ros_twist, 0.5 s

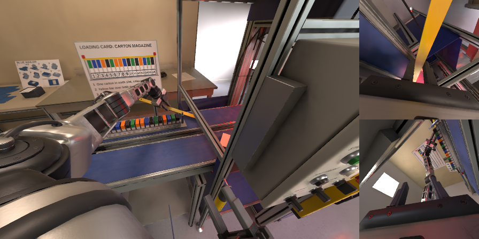R 253 43 1054, 47 84 26, -24 40 -88, 57. L 611 512 949, 47 -18 -86, 88 17 45, 21. Base. Head 36 38. Camera 110 51 1373, 64 46 -62, 59 -81 0

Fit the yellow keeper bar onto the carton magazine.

right_twist: {linear: {x: 0.000, y: 0.000, z: 0.000}, angular: {x: 0.00, y: 0.00, z: 0.00}}
right_gripper: {position: 0.057}
left_twist: {linear: {x: -0.118, y: 0.084, z: 0.008}, angular: {x: -0.15, y: 0.24, z: 0.50}}
left_gripper: {position: 0.012}
cmd_vel: {linear: {x: 0.000, y: 0.000}, angular: {z: 0.000}}
head: {pan: 0.00, tilt: 0.00}
